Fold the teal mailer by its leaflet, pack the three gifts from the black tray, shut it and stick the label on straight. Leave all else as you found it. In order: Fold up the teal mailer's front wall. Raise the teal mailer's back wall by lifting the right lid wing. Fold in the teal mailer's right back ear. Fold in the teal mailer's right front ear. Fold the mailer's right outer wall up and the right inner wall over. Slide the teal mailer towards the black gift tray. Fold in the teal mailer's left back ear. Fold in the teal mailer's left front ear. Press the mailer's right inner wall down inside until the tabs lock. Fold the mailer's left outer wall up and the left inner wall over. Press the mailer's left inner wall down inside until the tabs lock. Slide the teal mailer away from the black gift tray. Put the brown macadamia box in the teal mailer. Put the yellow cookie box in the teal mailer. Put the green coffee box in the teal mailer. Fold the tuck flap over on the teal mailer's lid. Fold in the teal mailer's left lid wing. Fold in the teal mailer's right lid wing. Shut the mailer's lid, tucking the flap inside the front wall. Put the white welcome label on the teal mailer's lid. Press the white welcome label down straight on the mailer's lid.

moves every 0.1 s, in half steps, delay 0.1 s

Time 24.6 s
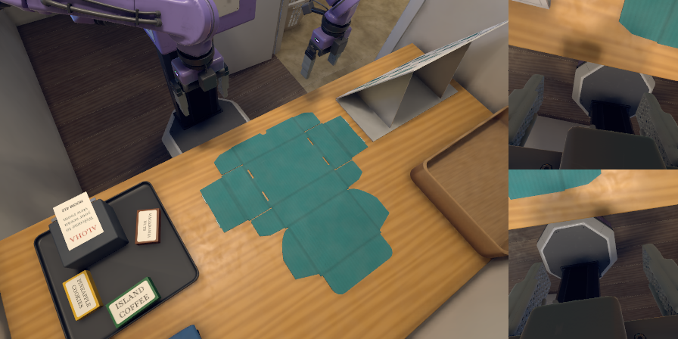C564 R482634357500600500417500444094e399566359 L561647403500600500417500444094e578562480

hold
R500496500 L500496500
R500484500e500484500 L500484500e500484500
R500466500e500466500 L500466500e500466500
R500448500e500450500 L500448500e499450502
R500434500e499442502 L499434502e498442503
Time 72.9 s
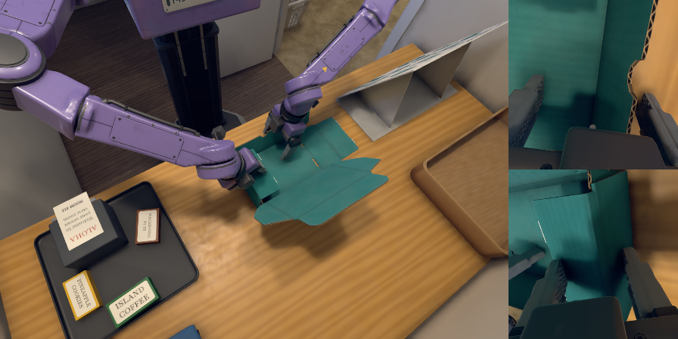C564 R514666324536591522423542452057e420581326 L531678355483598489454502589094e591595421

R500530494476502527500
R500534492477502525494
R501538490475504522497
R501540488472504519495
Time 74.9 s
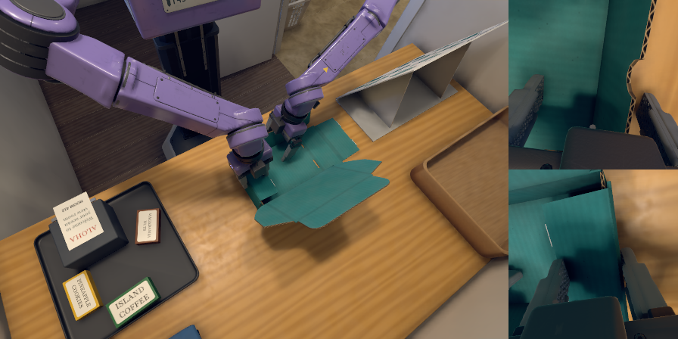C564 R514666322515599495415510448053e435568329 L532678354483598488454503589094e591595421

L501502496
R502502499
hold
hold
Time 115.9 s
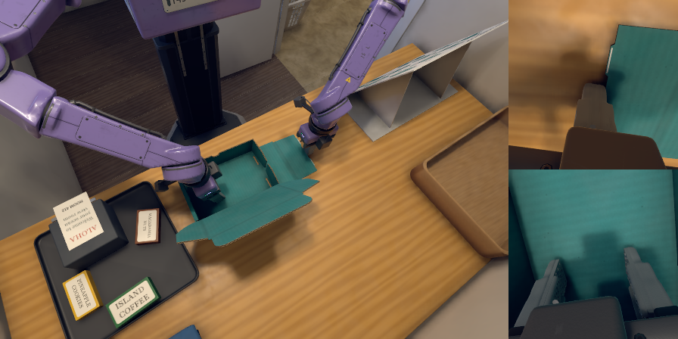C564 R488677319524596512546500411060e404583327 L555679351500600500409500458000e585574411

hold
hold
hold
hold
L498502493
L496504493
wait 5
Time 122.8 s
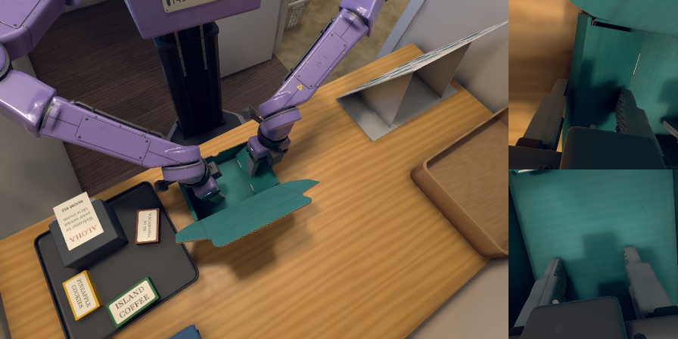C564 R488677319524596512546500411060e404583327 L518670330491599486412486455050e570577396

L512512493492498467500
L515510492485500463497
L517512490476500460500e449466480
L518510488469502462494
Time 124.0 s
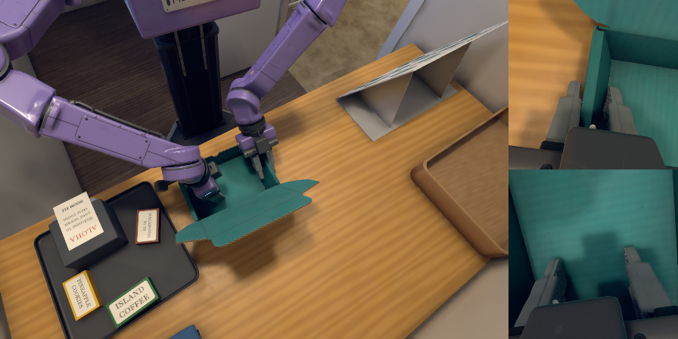C564 R488677319524596512546500411060e404583327 L523671328531579447411506456025e552565389

L513508499500498500490
L511510497500498500490
L507510496499498502491
L505510495499498504500
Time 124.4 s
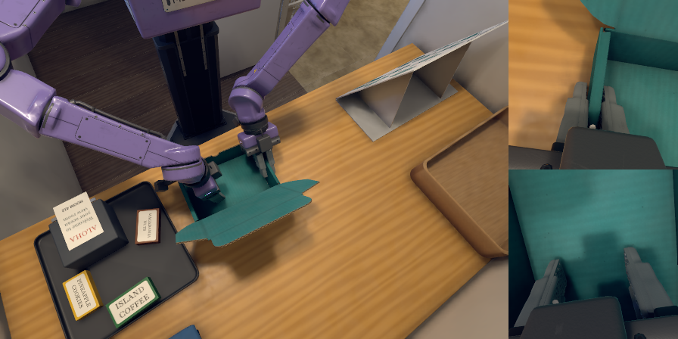C564 R488677319524596512546500411060e404583327 L524671328530578446411503455014e553565389

hold
hold
hold
hold
R500494500 L504518495499500502508
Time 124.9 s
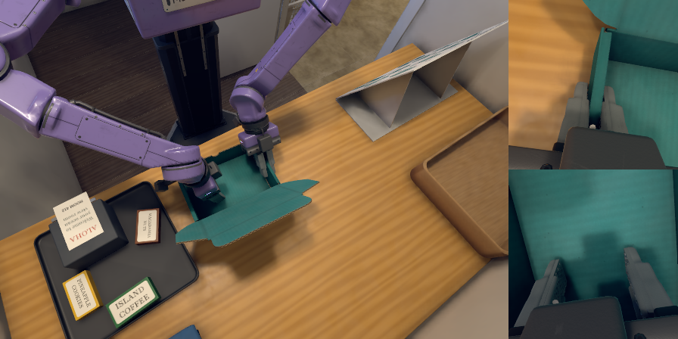C564 R488677319524596512546500411060e404583327 L524671328529578445411501455013e554565390

R498462499 L504526495
R495412496500502500500e471458509 L504534495
R485370488496502505500e461438514 L503536497501500502508
R441380472486502527500e464428517 L502538501
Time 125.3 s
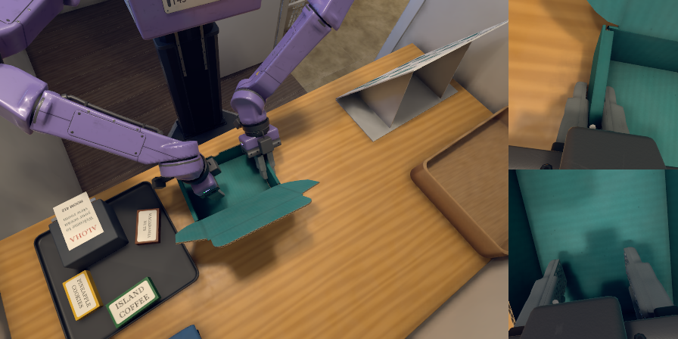C564 R488670319524596512546500411060e402580328 L524674327528578445411500455015e554566389

R401414454477500548500e477430517 L502534501
R397474451476500549500 L502534501
R422518458481500538500 L502534499
R457542474
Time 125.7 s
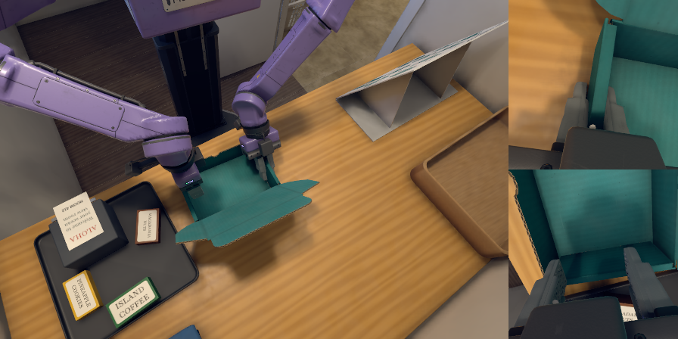C564 R474657313504600501546499411060e397570330 L524675328527580446411500455015e554568389

R481542487
R494534492 L505530497
R499528496
hold
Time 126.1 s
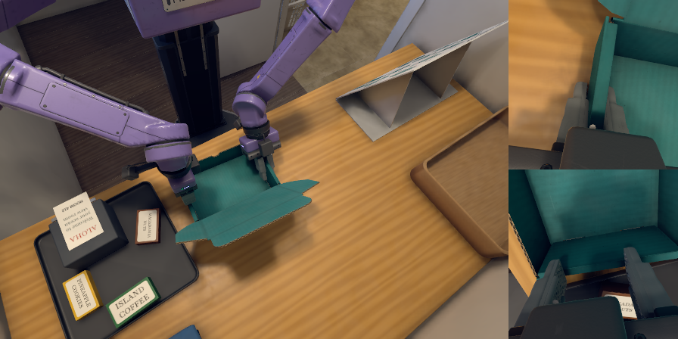C564 R471661311498600498546499411060e399570330 L524676328526581447411499455014e555568389

hold
hold
hold
R497500495 L505520495493500494510
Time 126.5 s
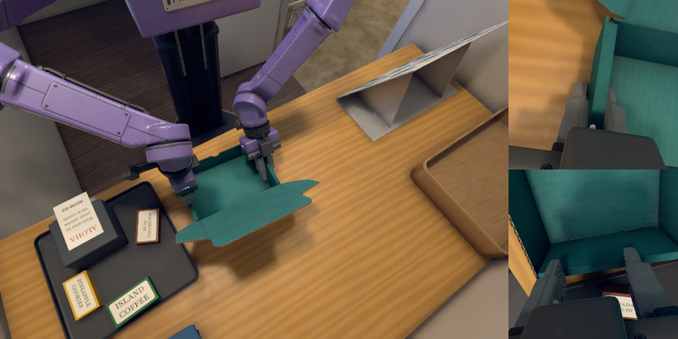C564 R471661311497600498546500411060e400570330 L524676328526581447411499455014e554568389

R495474495499506502500 L505510495495500496506
R491444495500526500500e475472514 L504502499506500502500
R485420496498552499500e470462519 L503494503517500507500
R480426499499574498500 L501490504527500514500
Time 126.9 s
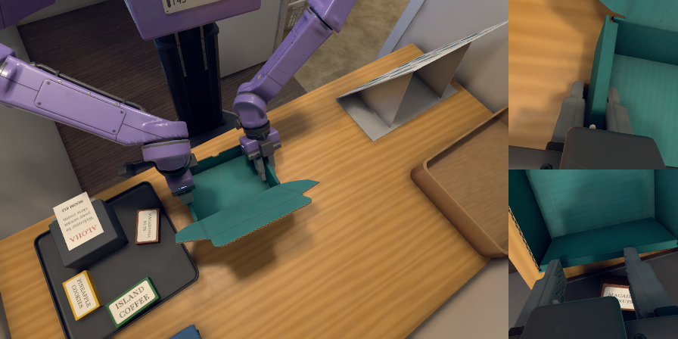C564 R470657311497600499539500408060e398568330 L524676328525583450411500455020e555567389

R475448500499588498516 L496488507537500518500
R473470501501594498500 L493492511538500521500
R471482498501596498500e477476517 L491496510540500521500
R471490498501596498500e477484515 L492500512540500521500
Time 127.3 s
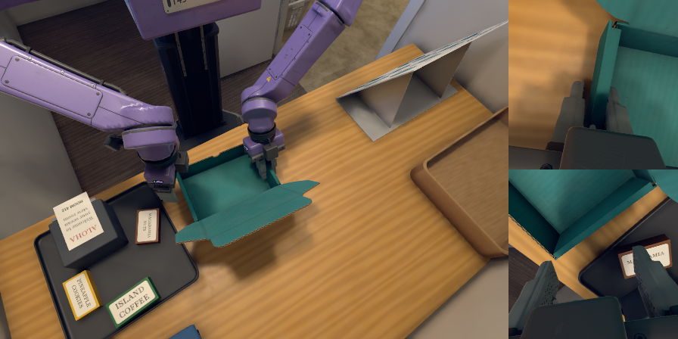C564 R466648311498600499492499400076e393562334 L524674329518593467411501455020e557566391

R471492498501596498500e477486515 L492500512542500522500
R469494498501596498500e479486515 L492502514543500524500
R469494494499598498500e481486516 L495502519541500524497
R466496489498598499500e477488517 L510502538531500517500
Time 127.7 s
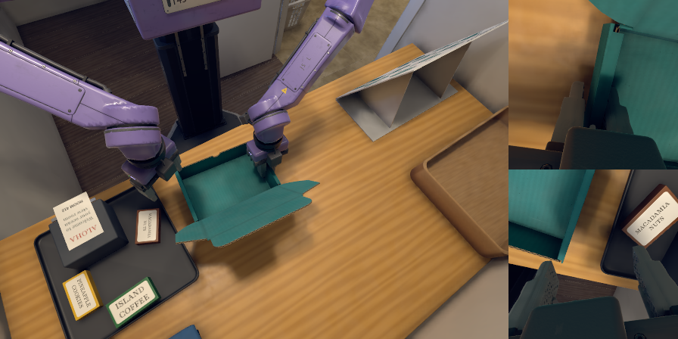C564 R461646310499600500442499419076e389559336 L523674331506599490411501455018e561570392

R463496482498596499500 L528502557518500509497
R456500465501594498500 L542502574e555480540
R450508447501590498500 L548502582502500501497e560474547
R448542432500572500500 L550500584500500500500e561474552
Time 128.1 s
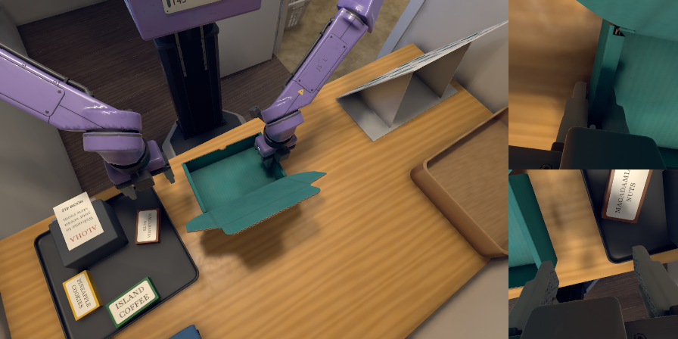C564 R455646306500600500408500460076e386557339 L527674340500600500411500455014e567572395

R453576429500550500500 L548500582
R467596447500526500500 L541500569500498500500
R481594470 L535502555
R494564490e515528483 L522502535
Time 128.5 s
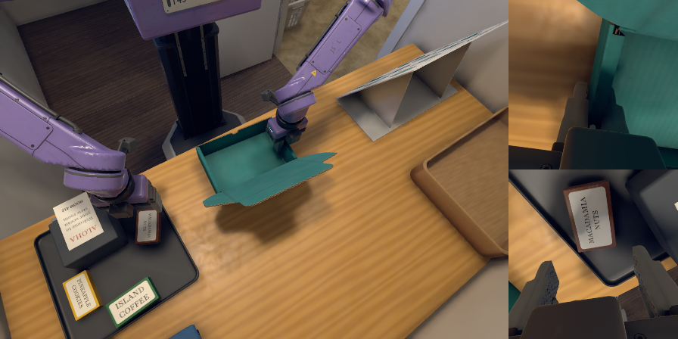C564 R448657296500600501401500488076e386561337 L535674353500600500411500454014e577568403

L511500520502500501514
hold
hold
R500502500
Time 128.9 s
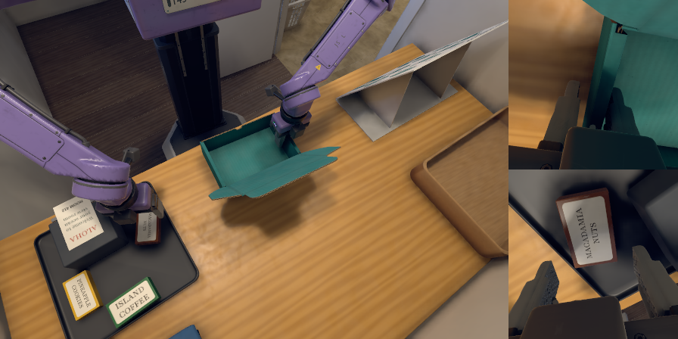C564 R447663296500600500401500488076e388564336 L537674356500600500411500454028e579566406

L500496500
L500474500
L502442501498502499516e507470521
L511400505498514499500e522452548
L526370511498530501500e536446574
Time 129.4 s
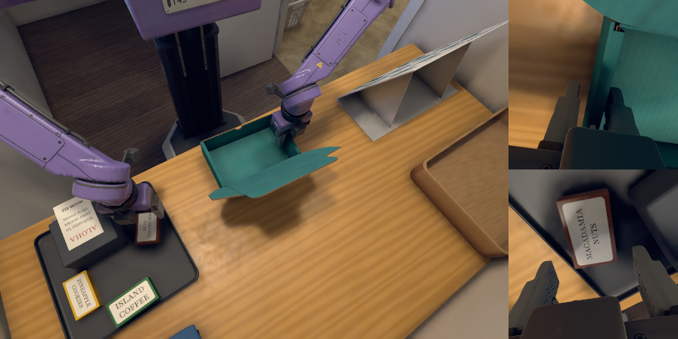C564 R447663295500600500401500488076e388564336 L537671356500600500411500455030e579564407

L548362521495558503500e553456602
L569368529495582505500e565478621
L583380537492598506500
L587388538494602507500
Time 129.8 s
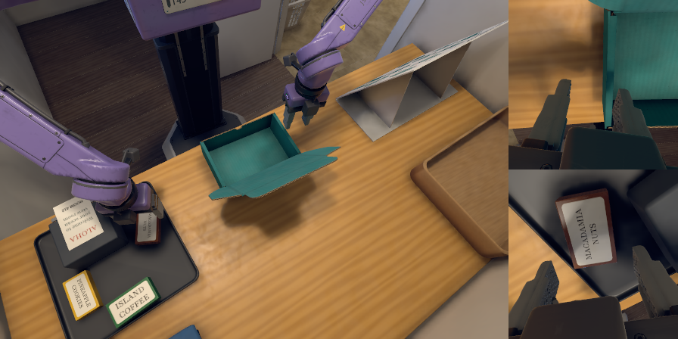C564 R447663295500600500401500488076e388564336 L543650358498600498402498479044e587557422

L576404533494590507500
L559424526495572505500
L537454516498544501500
hold
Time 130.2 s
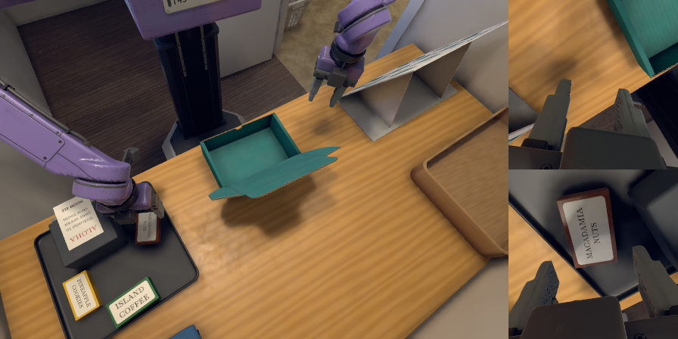C564 R448663296500600500401500488076e388564336 L556633364493600496405494529044e595559440

hold
L502498501
L500500500500502500500
hold
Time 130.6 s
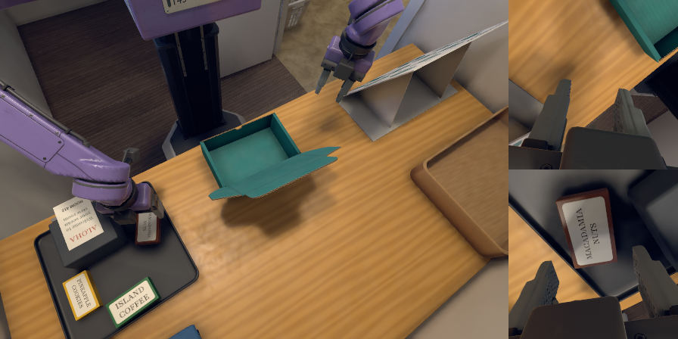C564 R447663295500600500401500488076e388564336 L558631365492600496408495538044e595559443

hold
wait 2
L499500502
R499498502 L499498504
hold
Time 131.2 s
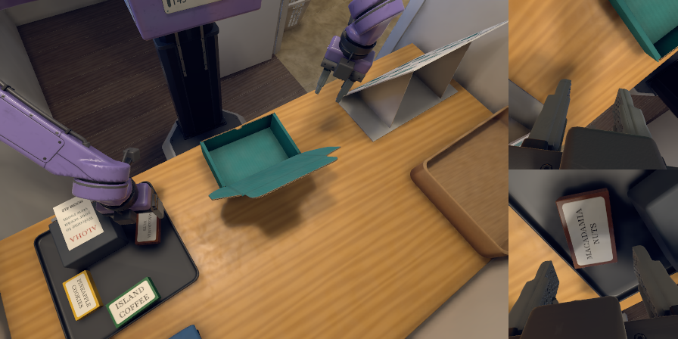C564 R447663296500600500401500488076e388564336 L558631365492600496408495539044e595559443

hold
hold
hold
R500516500
R502532499
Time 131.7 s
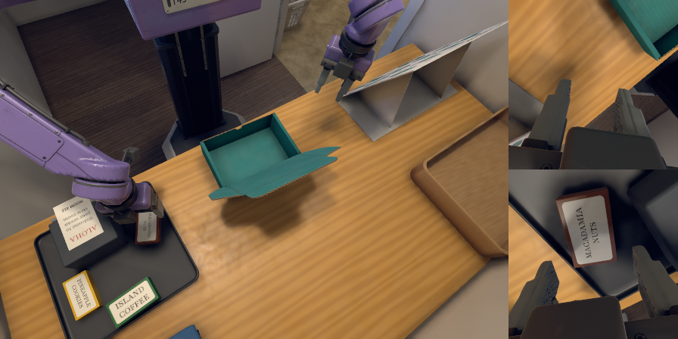C564 R447663296500600500401500488076e388564336 L558630365492600496408495539044e595559443

R502554499
R505562497
R502556499
R502540499
